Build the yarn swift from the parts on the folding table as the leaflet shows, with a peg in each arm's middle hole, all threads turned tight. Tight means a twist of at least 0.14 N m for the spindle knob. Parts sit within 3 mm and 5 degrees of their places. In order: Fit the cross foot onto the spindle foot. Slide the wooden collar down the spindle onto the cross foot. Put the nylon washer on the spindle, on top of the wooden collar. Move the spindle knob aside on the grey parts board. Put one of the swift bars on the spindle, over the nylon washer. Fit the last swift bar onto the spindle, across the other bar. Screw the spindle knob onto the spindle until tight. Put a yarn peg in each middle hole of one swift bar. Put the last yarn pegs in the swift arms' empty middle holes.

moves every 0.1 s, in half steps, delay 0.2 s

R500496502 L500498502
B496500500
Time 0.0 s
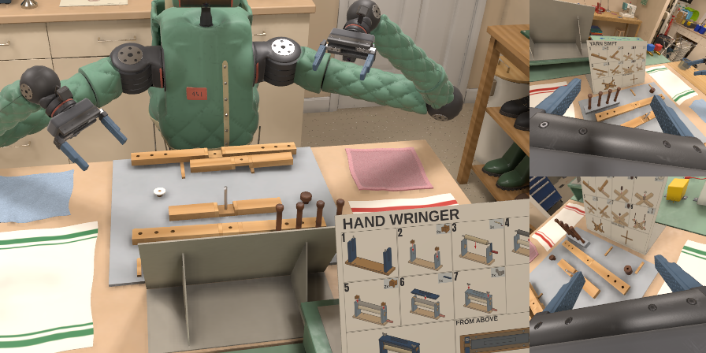C534 R416696562571557458444508418110e296740644 L549666614464534413408499538110e648732709

B484500499
B469500498
B455500497
B446500497
B442500496
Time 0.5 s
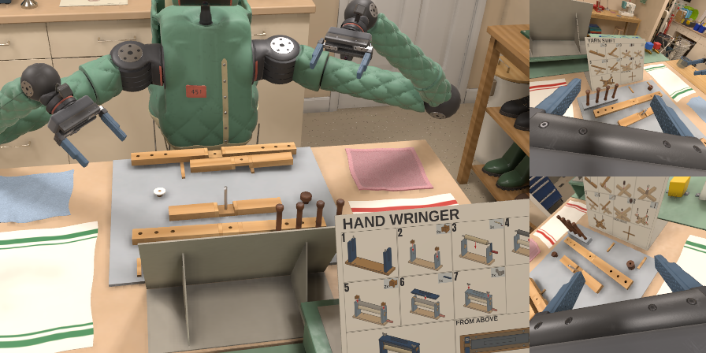C534 R413696573570557457443508418110e293739657 L546666624464534413408499539110e646731720

B442500496
B448500497
B459499497
B471499498
hold
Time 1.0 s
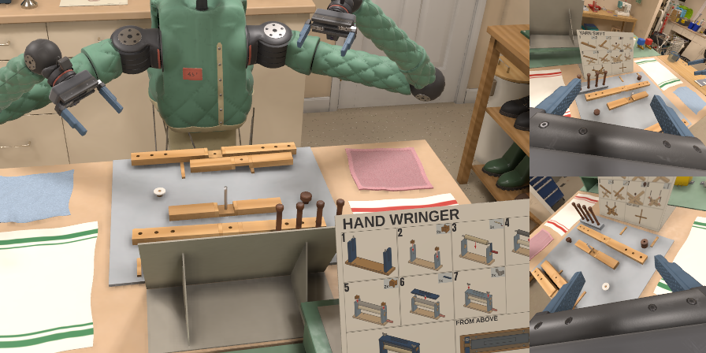C534 R406695601570557456442508419110e287740685 L540665651463534414408500540110e641732743

L500498500
hold
hold
hold
hold
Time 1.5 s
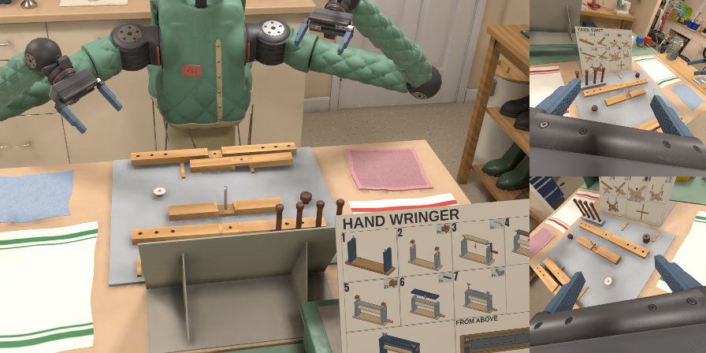C534 R405696603570557457442508419110e287740688 L539666652462534414408499540110e640732746

hold
R500500500
hold
hold
hold
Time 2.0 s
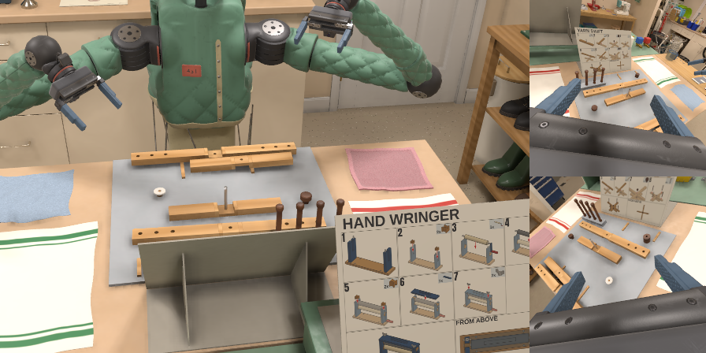C534 R405696604570557456442508419110e286740689 L539666654462534414408499540110e640732747

L500498504
L498500500
L494504496502500498500e500500494
L491508489504502498500e498488494
R500498502 L489514485504502496500e500488496
